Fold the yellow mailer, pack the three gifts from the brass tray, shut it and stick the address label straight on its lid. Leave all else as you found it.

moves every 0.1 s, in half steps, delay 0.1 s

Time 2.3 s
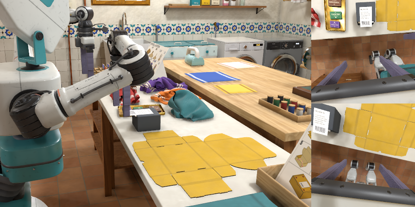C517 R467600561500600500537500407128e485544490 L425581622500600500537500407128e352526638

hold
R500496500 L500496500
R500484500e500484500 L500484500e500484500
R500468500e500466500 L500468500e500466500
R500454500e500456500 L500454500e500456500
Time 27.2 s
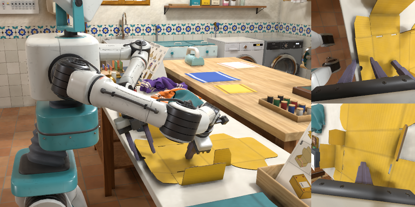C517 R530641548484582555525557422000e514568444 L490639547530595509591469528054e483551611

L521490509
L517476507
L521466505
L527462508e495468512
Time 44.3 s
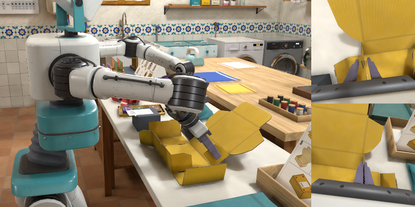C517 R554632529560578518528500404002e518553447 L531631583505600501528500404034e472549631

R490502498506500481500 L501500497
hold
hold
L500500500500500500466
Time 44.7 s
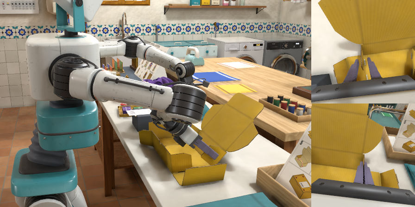C517 R553631529571567521528500404002e517558446 L531631583505600501528500404034e473549631

hold
hold
hold
hold
hold
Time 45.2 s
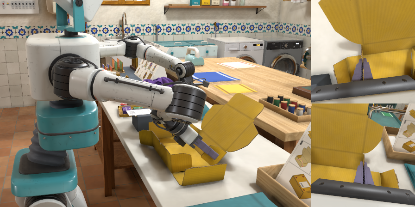C517 R552631529571567521528500404002e517558446 L531631583505600501528500404003e473549631

R499504498500500500528
hold
hold
hold
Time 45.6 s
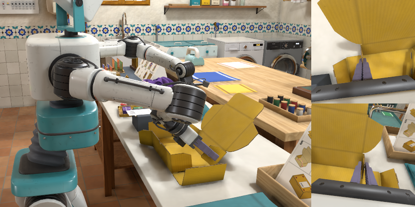C517 R552632529571567521528500404025e517558446 L531631583505600501528500404002e473549631

R499496498498500501500 L500502500501500497500
R479474491496500514500 L496504500505500484500
R458448486493500529500 L490508498509500470500
R449442484490500537500 L487510498511500465500
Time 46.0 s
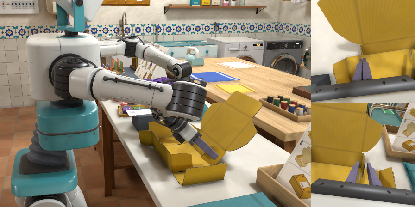C517 R549628528566572520528500404030e517555445 L531631583512599504528500404002e472548632

R453448484490500537540 L486512496511500465500
R464462483491500539540 L486512496510500468500
R473472483491498539540 L486514496510502468500
R479480486494498540540 L487516498510502468500
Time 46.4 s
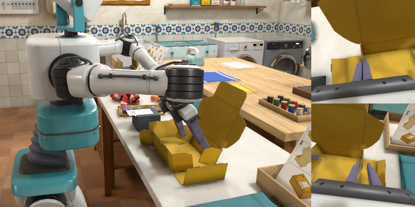C517 R540618524544589514528501404030e516544441 L528633582538592511529500404002e468548637

R484484486494500540540 L487516498510500468500
R487488484496498539540 L489516497510500468500
R489492479497498538540 L491516496509500470500
R497502461503498535537 L493512495505500484500
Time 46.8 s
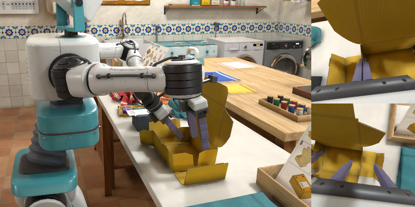C517 R537614521516598511529506404095e514541439 L526635582561577518528500404002e468553637

R506510447506498528500 L496506497
R512514446509498520500
R512514455507500512500
R508510473503500505500 L497506499500500500500
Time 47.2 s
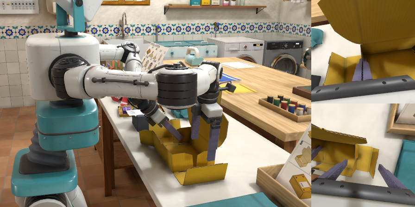C517 R538616510497599516528516405122e511544432 L525636581565574519529500404002e469556636

R502504492501500502500
hold
hold
R502528508513500502500e495512491
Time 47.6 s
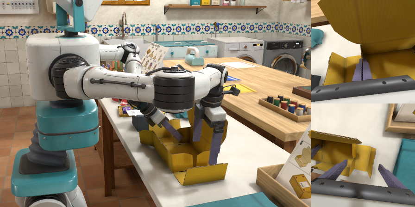C517 R539617508495598517528518406122e509545429 L525636581566573520529500404002e469556635

R502556517524498507500e491530482
R499572523519498506500e498532496
R495572530510500502500 L500504500
R493560529 L500504500499502503500
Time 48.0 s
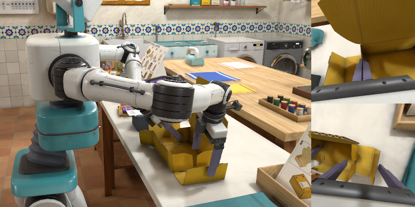C517 R538629512491595529528530409122e508550428 L525636581566573520529500404002e469556635

R493546522
R494524519
R494506519
R497490515
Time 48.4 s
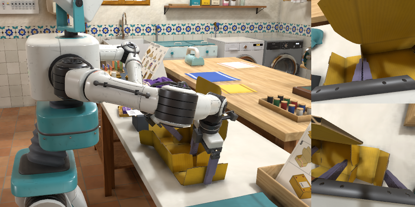C517 R537637517491595529528531409122e511554431 L525636581565573519528500404002e469556636

R498478513
R498470513
R497466515503500501500
R496464518
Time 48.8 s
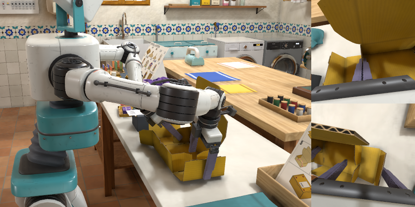C517 R537633518492595528528530409123e511553432 L525636582565573520529500404002e469556636

R495464521
R495470521
R495482516
R500500500
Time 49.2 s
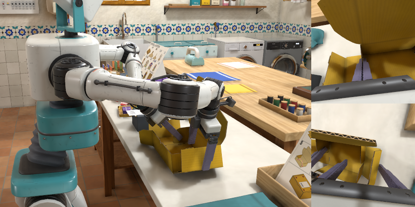C517 R536626521492596528527530408123e512550434 L525636582565573520529500404002e469556636

R505518484
R508530473
R508536473
R505540484
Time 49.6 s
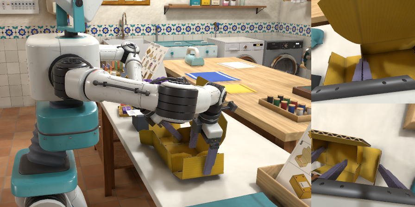C517 R537631518491595530528531409122e511552432 L525636581565573520529500404002e469556636

R503538496
R501524502
hold
hold
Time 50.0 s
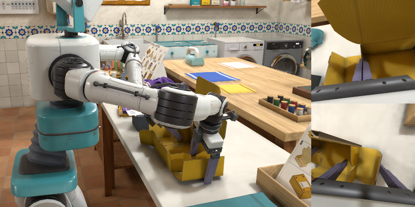C517 R537637517491595530528531409122e510555431 L525636581565573519528500404002e469556636

R500500500
R498500501
R494498510
R490492519500502500492e506488506
R491474521508502502500
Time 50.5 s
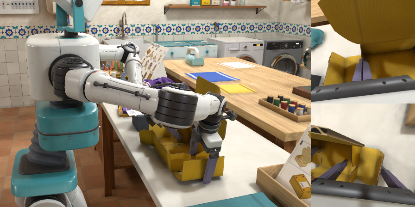C517 R536637518491595530527531409122e511555432 L525636581565573520528500404002e469556636

R495458516514502506479
R496448518522500507500
R495448521526498506476
R494452523532498508500
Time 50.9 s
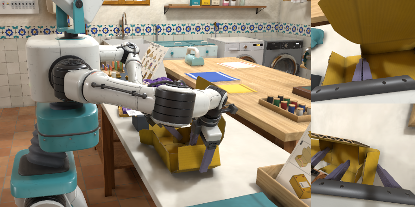C517 R535628521488591540525542413098e509553429 L525636582565573520529500404002e469556636

R494456523532500510500
R493464522534500509500
R494470519537500510500
R496478518537500510500
